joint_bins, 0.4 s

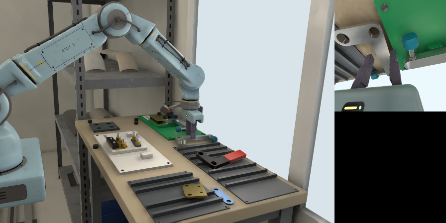R joints -5 52 -5 78 -10 58 -10, 678 25 19, 1 0 -100, 13 99 0, 34. Torso joints 529. Base. Camera 160 -897 352, 41 88 -24, 91 -42 3

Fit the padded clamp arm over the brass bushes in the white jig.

130 129 128 129 129 126 127 122 128 128 128 128
